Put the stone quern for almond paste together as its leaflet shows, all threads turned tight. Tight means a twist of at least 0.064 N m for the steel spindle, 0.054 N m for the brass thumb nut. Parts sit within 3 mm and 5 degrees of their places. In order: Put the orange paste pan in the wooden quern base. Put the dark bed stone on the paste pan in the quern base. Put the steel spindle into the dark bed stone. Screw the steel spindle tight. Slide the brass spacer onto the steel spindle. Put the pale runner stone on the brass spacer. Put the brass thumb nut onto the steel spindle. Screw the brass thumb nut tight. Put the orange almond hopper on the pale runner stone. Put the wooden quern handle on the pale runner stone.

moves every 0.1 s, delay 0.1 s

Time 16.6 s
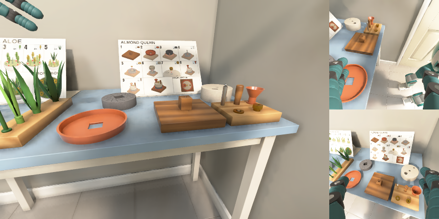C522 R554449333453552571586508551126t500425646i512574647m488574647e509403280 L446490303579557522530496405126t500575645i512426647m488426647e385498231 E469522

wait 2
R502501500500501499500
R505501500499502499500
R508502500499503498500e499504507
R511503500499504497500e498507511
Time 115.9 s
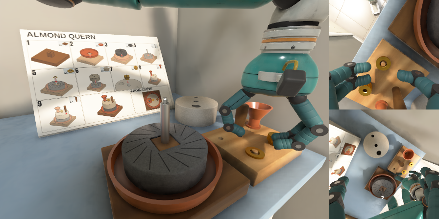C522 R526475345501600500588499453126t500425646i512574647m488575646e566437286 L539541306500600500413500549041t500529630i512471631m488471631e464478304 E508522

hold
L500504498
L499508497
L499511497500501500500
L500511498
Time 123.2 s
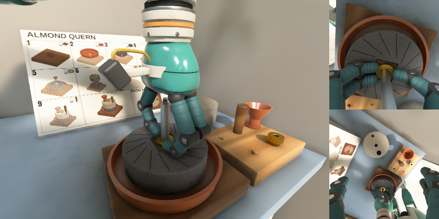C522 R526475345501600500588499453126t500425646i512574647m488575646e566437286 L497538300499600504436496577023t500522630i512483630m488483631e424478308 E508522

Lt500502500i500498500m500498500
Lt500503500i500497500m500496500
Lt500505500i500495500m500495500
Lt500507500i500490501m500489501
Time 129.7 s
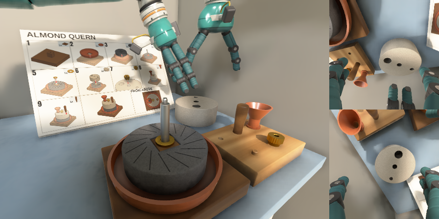C522 R532514358506600506402507484126t500425646i512574647m488575646e568460291 L508523350544590500488506599126t500575645i512426647m488427647e421479307 E508522

R503518505498455496500 L507523530506508492500
R503517505498455496500 L505519517503504495500
R503516504499455496500 L503509507
R504519503498456496500
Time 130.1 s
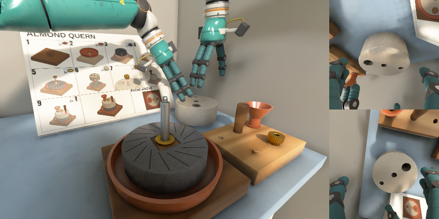C522 R533521360507599507434510426126t500425646i512574647m488575646e567463292 L510531361553585499500501600126t500575645i512426647m488427647e427486308 E508522

R505519504498457496500 L500501500501500500500
R505518504498460496500e501506499
R504514502499470497500
R502510502499482498500
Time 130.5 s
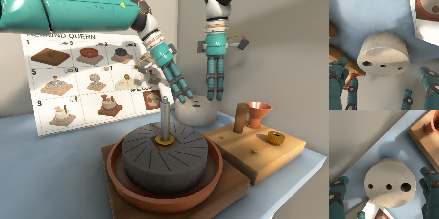C522 R535529362508599508488509401126t500425646i512574647m488575646e567467292 L511532361553585500500500600126t500575645i512426647m488427647e428486307 E508522

R501506501499491499500
R500502500500497500500
hold
hold
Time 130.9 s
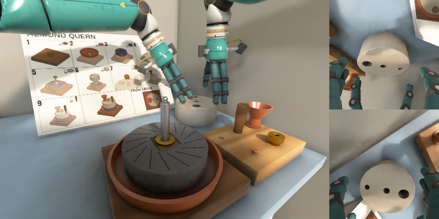C522 R536531362508599509500509400126t500425646i512574647m488575646e567468292 L511532361553585500500500600126t500575645i512426647m488427647e428486307 E508522

R499506500 L501506500
R498512500 L501513500
R497516499 L501517499
R497516499500501500500 L502517500
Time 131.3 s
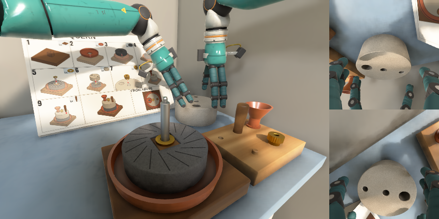C522 R535534362508599509500509400126t500425646i512574647m488575646e567470292 L511535361553585500500500600126t500575645i512426647m488427647e428488307 E508522

R496517499 L503517500
R496515500 L504516500
R496513500 L504513500
R497511500 L503511500
